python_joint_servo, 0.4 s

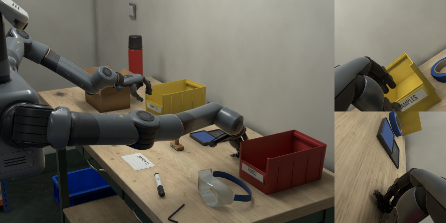R joints 75 20 -59 32 88 -37 -63, 841 -94 19, 51 -13 -85, 36 93 7, 25, tips 17 26 124, 26 69 125, 6 66 125, -13 41 66. L joints 91 90 -121 98 -13 -27 130, 693 413 115, 53 10 -84, -83 -14 -54, 28, tips 17 -25 124, 25 -69 125, 6 -69 125, -13 -40 66. Torso joints 643. Camera -155 -1353 729, 45 83 -33, 88 -48 1
right.servo_j([1.307, 0.353, -1.023, 0.561, 1.532, -0.638, -1.101])
right.gripper.move(0.025)
right.move_thumb(0.017, 0.026, 0.124)
right.move_index(0.026, 0.069, 0.125)
right.move_middle(0.006, 0.066, 0.125)
right.move_ring(-0.013, 0.041, 0.066)
left.servo_j([1.588, 1.573, -2.110, 1.704, -0.221, -0.467, 2.262])
left.gripper.move(0.028)
left.move_thumb(0.017, -0.025, 0.124)
left.move_index(0.025, -0.069, 0.125)
left.move_middle(0.006, -0.069, 0.125)
left.move_ring(-0.013, -0.040, 0.066)
torso.move(0.643)

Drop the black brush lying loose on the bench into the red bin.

right.servo_j([1.312, 0.341, -1.019, 0.533, 1.541, -0.642, -1.121])
right.gripper.move(0.021)
right.move_thumb(0.017, 0.025, 0.124)
right.move_index(0.024, 0.058, 0.125)
right.move_middle(0.006, 0.067, 0.125)
right.move_ring(-0.013, 0.040, 0.066)
left.servo_j([1.589, 1.570, -2.111, 1.701, -0.218, -0.467, 2.261])
left.move_thumb(0.017, -0.024, 0.124)
left.move_ring(-0.013, -0.041, 0.066)
